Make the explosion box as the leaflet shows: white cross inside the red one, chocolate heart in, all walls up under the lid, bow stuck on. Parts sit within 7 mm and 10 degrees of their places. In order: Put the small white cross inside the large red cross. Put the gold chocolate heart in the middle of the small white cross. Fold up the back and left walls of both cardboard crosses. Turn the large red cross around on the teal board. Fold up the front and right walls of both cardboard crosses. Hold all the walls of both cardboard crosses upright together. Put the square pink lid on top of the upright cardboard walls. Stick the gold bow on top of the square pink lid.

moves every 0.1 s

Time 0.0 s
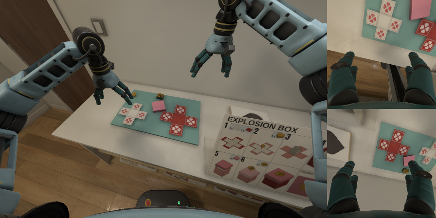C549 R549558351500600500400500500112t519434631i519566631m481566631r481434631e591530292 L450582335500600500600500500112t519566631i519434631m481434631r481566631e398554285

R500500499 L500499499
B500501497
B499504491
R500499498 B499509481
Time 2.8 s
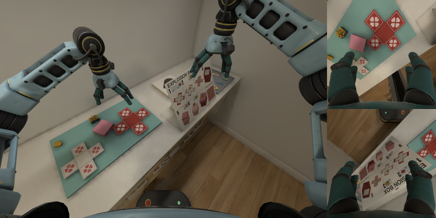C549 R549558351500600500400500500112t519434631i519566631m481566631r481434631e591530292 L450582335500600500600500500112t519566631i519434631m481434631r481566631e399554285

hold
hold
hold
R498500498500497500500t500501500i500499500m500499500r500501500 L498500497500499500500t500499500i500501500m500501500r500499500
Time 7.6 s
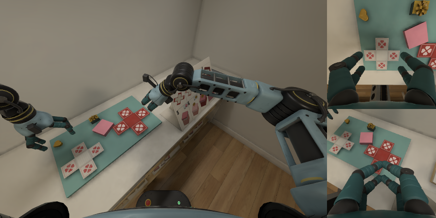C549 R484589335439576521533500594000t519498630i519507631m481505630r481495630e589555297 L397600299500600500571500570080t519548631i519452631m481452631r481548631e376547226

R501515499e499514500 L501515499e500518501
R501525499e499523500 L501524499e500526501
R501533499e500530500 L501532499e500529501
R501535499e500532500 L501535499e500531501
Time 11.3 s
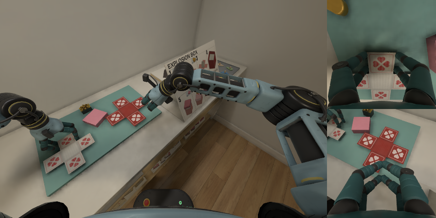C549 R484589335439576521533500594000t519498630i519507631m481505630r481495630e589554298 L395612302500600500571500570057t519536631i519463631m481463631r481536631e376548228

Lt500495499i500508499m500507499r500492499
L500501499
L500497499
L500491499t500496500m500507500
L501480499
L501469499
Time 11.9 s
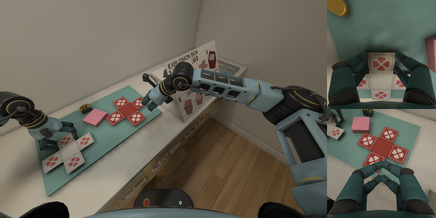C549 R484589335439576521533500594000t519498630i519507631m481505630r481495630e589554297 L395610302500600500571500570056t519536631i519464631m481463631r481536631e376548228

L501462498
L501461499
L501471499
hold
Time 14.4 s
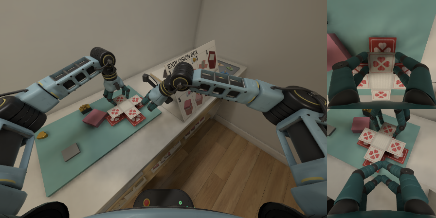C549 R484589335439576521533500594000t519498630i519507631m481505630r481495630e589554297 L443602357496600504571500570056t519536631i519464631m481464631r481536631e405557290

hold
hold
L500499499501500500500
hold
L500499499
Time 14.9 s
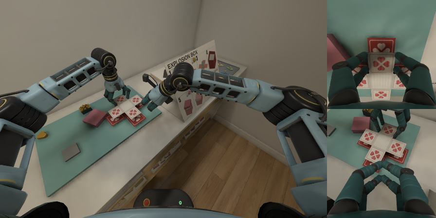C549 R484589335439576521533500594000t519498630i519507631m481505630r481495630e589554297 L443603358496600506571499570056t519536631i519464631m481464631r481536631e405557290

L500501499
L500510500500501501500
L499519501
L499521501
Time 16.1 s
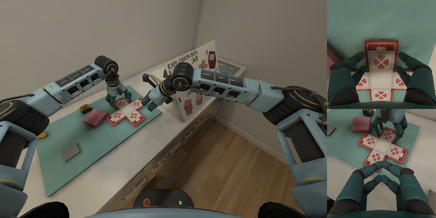C549 R484589335439576521533500594000t519498630i519507631m481505630r481495630e589554297 L442610358496600506572499569073t519545631i519455631m481455631r481544631e405560289

hold
hold
L501499499
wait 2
L498482496
L493467492500499500500t500504500i500495500m500495500r500505500
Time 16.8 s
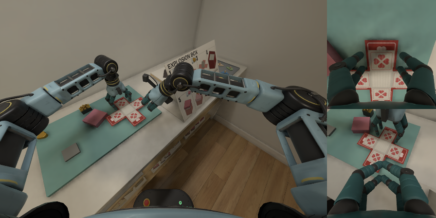C549 R484589335439576521533500594000t519498630i519507631m481505630r481495630e589554297 L442608358496600506572499569076t519546631i519454631m481454631r481546631e405560289

L483463483499493499500
L472470473498485498500t500505500i500494500m500495500r500505500
L461482464497479498500t500506500i500493500m500494500r500506500
L454490458497476497500r500506500
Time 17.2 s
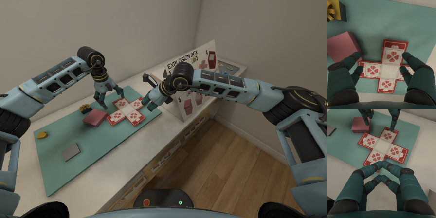C549 R484589335439576521533500594000t519498630i519507631m481505630r481495630e589554297 L433599350497600505561498579089t519553631i519447631m481448632r481552631e398557284

L450495455497476497500t500508500i500492500m500492500r500509500
L451497454497476497500t500505500r500506500
L457503459497479498500t500507500i500493500m500493500r500507500
L466508467497483498500t500504500r500504500
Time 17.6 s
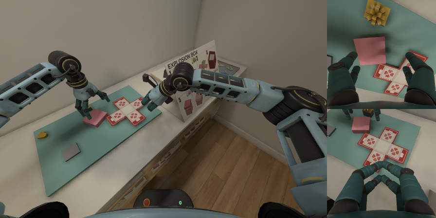C549 R484589335439576521533500594000t519498630i519507631m481505630r481495630e589554297 L419599337499600502540498592105t519561631i519439631m481440631r481561631e386556270

L479509479497489499500
L489506488
L496502495
hold
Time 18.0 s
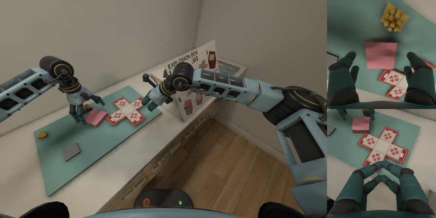C549 R484589335439576521533500594000t519498630i519507631m481505630r481495630e589554297 L415601333500600500533500594109t519562631i519438631m481438631r481562631e383556264

hold
hold
L501514497t500496500i500505500m500504500r500495500
L501527495t500495500
L501533495
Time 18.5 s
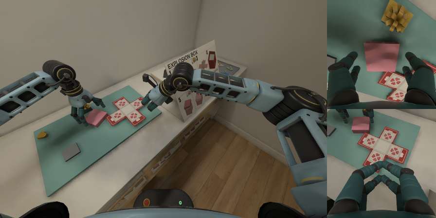C549 R484589335439576521533500594000t519498630i519507631m481505630r481495630e589554297 L415605333500600500533500594100t519558631i519442631m481441632r481558631e383557264

L500529496i500503501m500502501r500497501
L500518497t500494501i500510502m500509502r500490502
Lt500499500i500501500m500501499r500499500
Lt500501500i500499499r500502499
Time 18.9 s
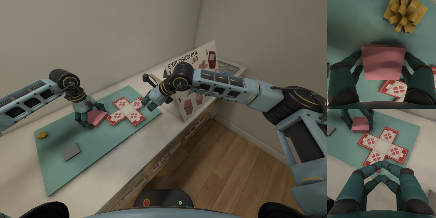C549 R484589335439576521533500594000t519498630i519507631m481505630r481495630e589554297 L415611332500600500533500594092t519555632i519447632m481446632r481553632e382559263

hold
Lr500503499
Lt500489500i500511500m500511500r500489500
Li500512500m500512500r500488500
Lt500489500i500512500m500512500r500488500
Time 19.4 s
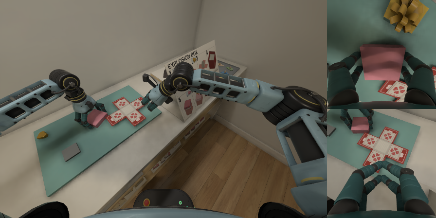C549 R484589335439576521533500594000t519498630i519507631m481505630r481495630e589554297 L415612332500600500533500594082t519549631i519451631m481450631r481550631e382559263

Lt500494500i500505500m500512500r500489500
Lt500497500i500506501m500506501r500494501
Lt500492501i500514501m500513501r500487501
Lt500488500i500522500m500520500r500480500
Li500521500
Lt500488500
Li500520499
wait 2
L498492496
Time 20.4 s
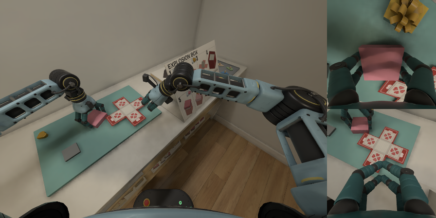C549 R484589335439576521533500594000t519498630i519507631m481505630r481495630e589554297 L415612332500600500533500594078t519547631i519453631m481453631r481547631e382559263

L493487491
L482486482
L473491472
L467497467
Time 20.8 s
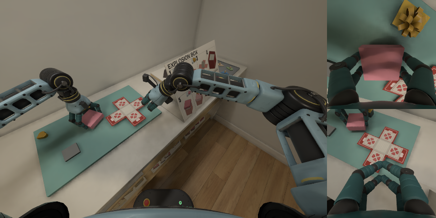C549 R484589335439576521533500594000t519498630i519507631m481505630r481495630e589554297 L410608328500600500533500594078t519547631i519453631m481453631r481547631e380557257

L467502467
L476507475
L486510485t500491500i500515500m500515500r500485500
L494509493t500497500i500505500m500505500r500495500
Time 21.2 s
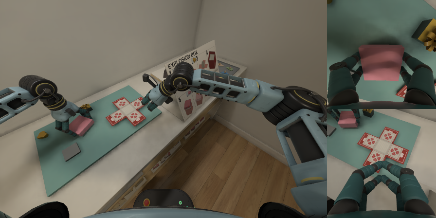C549 R484589335439576521533500594000t519498630i519507631m481505630r481495630e589554297 L402610320500600500533500594078t519547631i519453631m481453631r481547631e377554247

L498505497500500500500t500501500i500499500m500499500r500501500
Lt500503500i500497500m500497500r500503500
Lt500505500i500495500m500495500r500505500
Lt500510500i500490500m500490500r500510500
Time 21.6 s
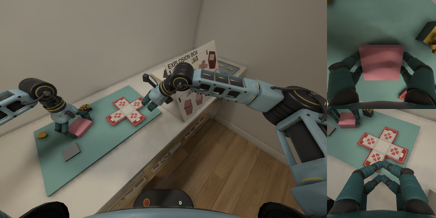C549 R484589335439576521533500594000t519498630i519507631m481505630r481495630e589554297 L401612319500600500533500594084t519550631i519450631m481450631r481550631e377554246

Li500492500r500508500
Lt500505500m500494500
Lm500498500
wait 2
L500480499
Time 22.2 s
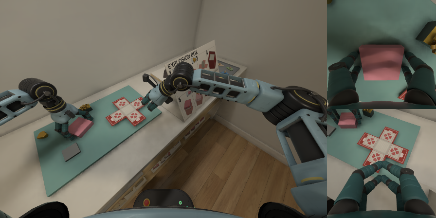C549 R484589335439576521533500594000t519498630i519507631m481505630r481495630e589554297 L401612319500600500533500594100t519558631i519442631m481442631r481558631e377554246

L497463498t500495500i500504500m500504500r500496500
L482456494500502500500
L465462488500504500500t500490500i500510500m500510500r500490500
L447476484500505500500t500497501i500505501m500505501r500495501
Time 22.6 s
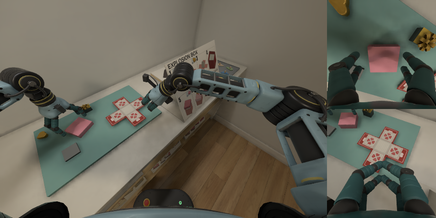C549 R484589335439576521533500594000t519498630i519507631m481505630r481495630e589554297 L396601318500600500534500594090t519553631i519446631m481446631r481554631e376552244

L437487481500506500500t500488501i500518501m500519501r500482501
L432495479500506500500t500492500i500507500m500508500r500493500
L432499479500507501500t500491499i500508499m500509499r500492499
L440507481500506501500t500492499i500507499m500506499r500493499
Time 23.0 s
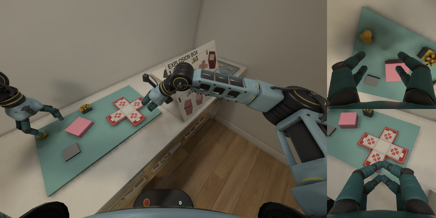C549 R484589335439576521533500594000t519498630i519507631m481505630r481495630e589554297 L376598312501600500541499591068t519542632i519458632m481458632r481542632e376549235

L452515485t500493499i500512499m500511499r500488499
L469515490500503501500t500496500i500503500m500503500r500497500
Lt500491499i500511498m500512498r500489498
Lt500501500i500498500m500499500r500502500
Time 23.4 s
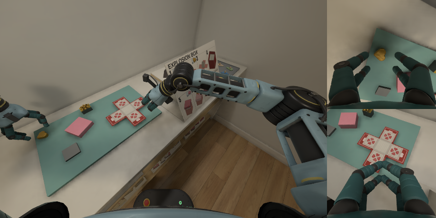C549 R484589335439576521533500594000t519498630i519507631m481505630r481495630e589554297 L364602309501600500544499590053t519535631i519466631m481466631r481534631e376548233

L499500498500500501500t500502500i500498500m500498500r500502500
hold
hold
L502513499500503501500t500495500i500505500m500505500r500495500
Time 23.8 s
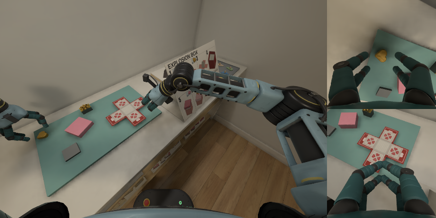C549 R484589335439576521533500594000t519498630i519507631m481505630r481495630e589554297 L363602308500600500544500590056t519536631i519464631m481465631r481535631e376548232

L504525500500506501500i500505500m500505500r500495500
L504529500500506500500t500495500i500505500m500505500r500495500
L503524499500504500500t500499500
L502514499t500495500i500508499m500508499r500492499
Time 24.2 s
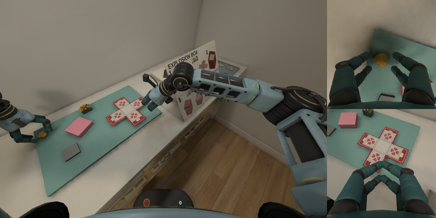C549 R484589335439576521533500594000t519498630i519507631m481505630r481495630e589554297 L364610309500600500549500587046t519531631i519469631m481469631r481531631e376549233

Lt500498499i500503499m500503499r500497499
Lt500494499i500508498m500508498r500492498
Lt500501500i500498500m500498500r500502500
Lt500496501i500504501m500503501r500496501
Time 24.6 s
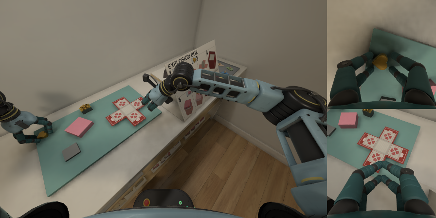C549 R484589335439576521533500594000t519498630i519507631m481505630r481495630e589554297 L364612309500600500550500587037t519527631i519474630m481475630r481526630e376549233

Lt500496501m500503501
hold
Lt500495500i500505500m500505500r500495500
Lt500495500i500505500m500505500r500495500
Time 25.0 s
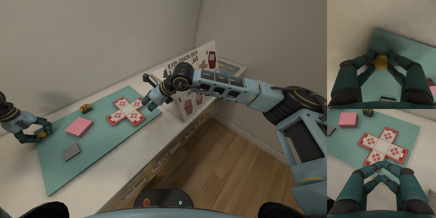C549 R484589335439576521533500594000t519498630i519507631m481505630r481495630e589554297 L364612308500600500550500587027t519522631i519479631m481479631r481521631e376549233

Lt500495500i500505500m500505500r500495500
Lt500495500i500505500m500505500r500495500
Lt500495500i500505500m500505500r500495500
Lt500495500i500505500m500505500r500495500
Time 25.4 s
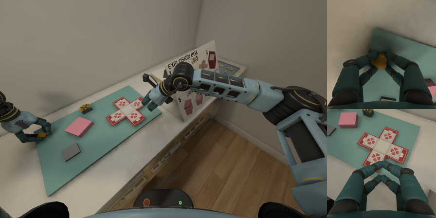C549 R484589335439576521533500594000t519498630i519507631m481505630r481495630e589554297 L364612308500600500550500587016t519516631i519484631m481484631r481516631e376549233

Lt500494500i500505500m500505500r500495500
Lt500498499i500504499m500503499r500496499
Lt500495497i500509496m500508496r500491496
hold
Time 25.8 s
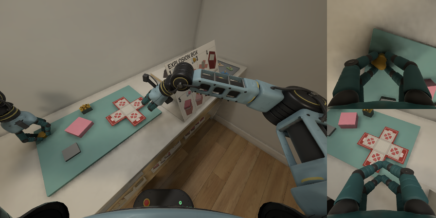C549 R484589335439576521533500594000t519498630i519507631m481505630r481495630e589554297 L364612309500600500550500587012t519514631i519486631m481486631r481514631e376549233

Lm500508497
Lt500496499r500493497
Lm500506498
hold
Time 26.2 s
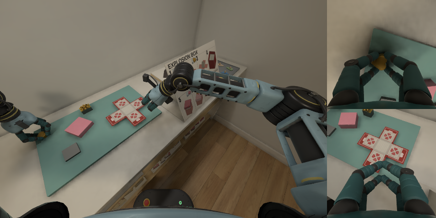C549 R484589335439576521533500594000t519498630i519507631m481505630r481495630e589554297 L364612309500600500550500587010t519512630i519487630m481488630r481514630e376549233

hold
L501496499
L501491499t500498499i500506498m500504499
L501486499m500503499
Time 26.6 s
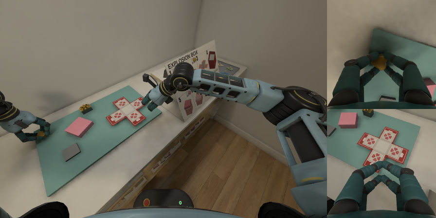C549 R484589335439576521533500594000t519498630i519507631m481505630r481495630e589554297 L364610308500600500550500587008t519511630i519487630m481489630r481513630e376549233

L501481499
L501476499
L501474499t500499500
L501479499e499503501
